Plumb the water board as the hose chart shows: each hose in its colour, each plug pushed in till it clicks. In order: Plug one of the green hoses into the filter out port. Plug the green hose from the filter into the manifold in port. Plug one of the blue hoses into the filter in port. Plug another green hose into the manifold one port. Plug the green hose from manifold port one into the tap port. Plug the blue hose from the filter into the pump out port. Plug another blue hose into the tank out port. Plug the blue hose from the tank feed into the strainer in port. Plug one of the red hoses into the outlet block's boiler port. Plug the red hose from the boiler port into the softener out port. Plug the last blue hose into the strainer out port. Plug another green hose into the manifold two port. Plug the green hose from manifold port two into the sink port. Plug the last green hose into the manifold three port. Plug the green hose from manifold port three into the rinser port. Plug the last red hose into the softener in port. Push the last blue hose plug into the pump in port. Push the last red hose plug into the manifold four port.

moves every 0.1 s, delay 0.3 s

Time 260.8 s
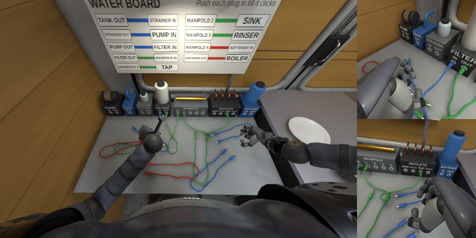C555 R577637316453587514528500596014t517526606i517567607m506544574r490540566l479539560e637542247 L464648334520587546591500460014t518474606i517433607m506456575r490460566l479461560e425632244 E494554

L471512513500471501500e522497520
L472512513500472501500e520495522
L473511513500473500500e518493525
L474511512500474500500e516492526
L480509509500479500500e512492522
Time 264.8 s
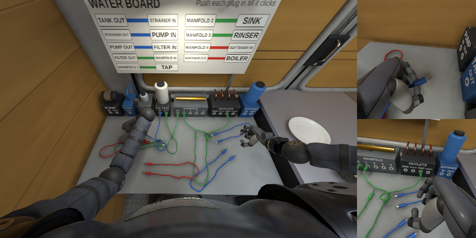C555 R577637316453587514528500596014t517526606i517567607m506544574r490540566l479539560e636542247 L420659351477587544588500547003t517467606i519442608m506456567r490460559l479461554e432627265 E494554

L449508512498524492500m500499498e454487483
L462514524498519492500t501493497i502508496r499499499l500499499e471485501
L477517531498511494500t501491496i502510495
L490519532498505497500t501490495i502511494r500499499l500499499
L498517529t501489494i502512493r500498499
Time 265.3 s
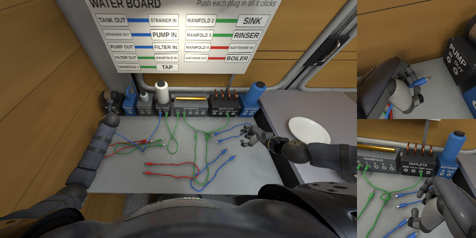C555 R577637316453587514528500596014t517526606i517567607m506544574r490540566l479539560e637542247 L396660354506589546599490506003t517466606i518442608m506455563r491459557l479460552e408624253 E494554

L500514524499501500500t502488494i503513492
L501508514
hold
Lt501490495i502511493
Lt501494498i502508496m500500499
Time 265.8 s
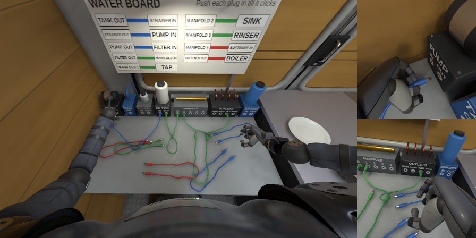C555 R577637316453587514528500596014t517526606i517567607m506544574r490540566l479539560e637542247 L391668368513590542599486498002t517466606i518442608m506455563r490457556l478458551e408619265 E494554

Lt500496498i501506497
L500500501
L500502505
L500503508t501495498
L500502508
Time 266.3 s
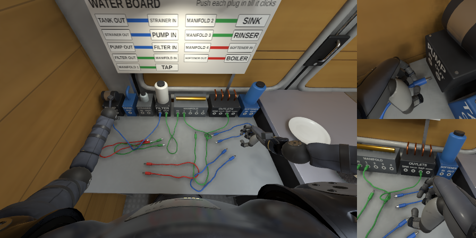C555 R577637316453587514528500596014t517526606i517567607m506544574r490540566l479539560e637542247 L391668368513589543599486498003t517466606i518442608m506455562r490457556l478458551e409619266 E494554

L501500506
L501500506
L500500505
L500500504
Lt502494497i502508495m500500501
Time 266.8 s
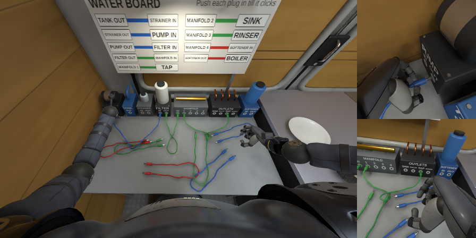C555 R577637316453587514528500596014t517526606i517567607m506544574r490540566l479539560e637542247 L392669372513590543599486498003t517466606i518442608m506455562r490457556l478458551e411617270 E494554

L501499503t502492497i502509495
Lt502491496i502510494
Lt502489495i502512493
L501499500t502488494i502513492
L501499496
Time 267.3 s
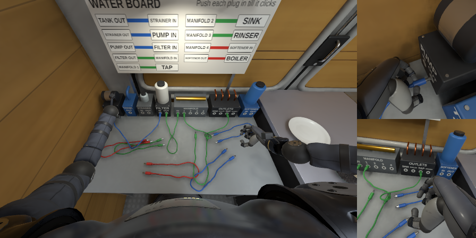C555 R577637316453587514528500596014t517526606i517567607m506544574r490540566l479539560e637542247 L392669373513590542599486498003t516466606i519442608m506455563r490457556l478458551e411617271 E494554

L500499497502501500500
L499500499503501500500i494509495
L499500500503500500500t505493497i493505498m500500499
L499500501t504495498i494505498
L500500504
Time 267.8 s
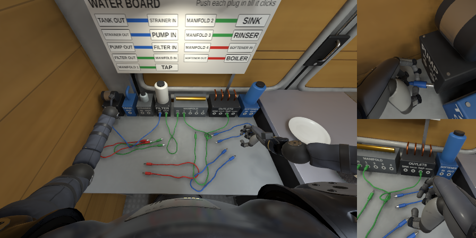C555 R577637316453587514528500596014t517526606i517567607m506544574r490540566l479539560e637542247 L392669372513589544599487497001t514465606i527445607m506455563r490457556l478458551e411618269 E494554

L500500505t502494497
L500499504
Lt503492496i502509495m500500501
Lt503491496i502510495
L502500503t503490495i502511494
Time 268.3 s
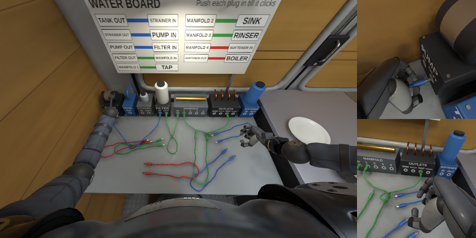C555 R577637316453587514528500596014t517526606i517567607m506544574r490540566l479539560e637542247 L391669373513588546599487497003t516466607i518442609m506455562r490457556l478458551e411618270 E494554

Lt503488494i502513493
L501500499t504486493i503514492
L501500497
L500500498496498500500
L499500499492495500500t502490495i501510494m500500499
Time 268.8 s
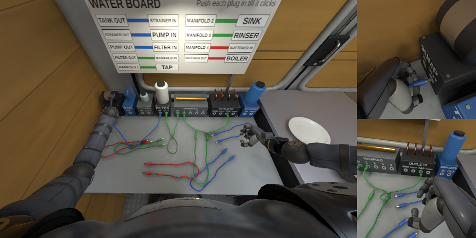C555 R577637316453587514528500596014t517526606i517567607m506544574r490540566l479539560e637542247 L391669373513588546599487497002t516466606i522442609m506455563r490457556l478458551e411618270 E494554

L499500501494496500500t502492496i502508495
L499501501t501494497i501507496
L499500503
L500499505
Lt502494497
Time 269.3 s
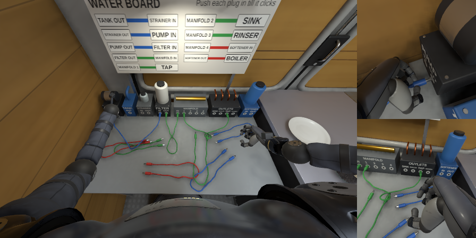C555 R577637316453587514528500596014t517526606i517567607m506544574r490540566l479539560e637542247 L391670372511591540599487503003t517466606i518442608m506455562r490457556l478458551e412616273 E494554

Lt503493497i502509496
Lt503491496i502510495m500500501
L501500503t502490495i502511494
L501500503501500500500t503488494i503513493
L500499501505501500500t503487493i503514492e494502493
